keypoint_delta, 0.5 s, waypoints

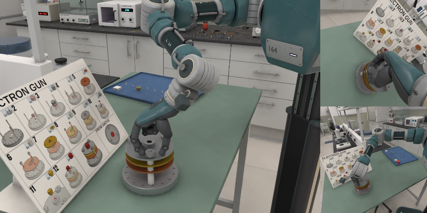R -23 403 636, 1 100 -1, -98 1 21, 33, tips 15 23 124, 23 72 124, 6 70 125, -10 41 62, -22 39 56. Base. Camera 523, 0 41 91, 100 1 0

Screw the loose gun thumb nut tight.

R499500501482500546518499453t500500500i500498501m500500500r500500503l500500503 B500500500
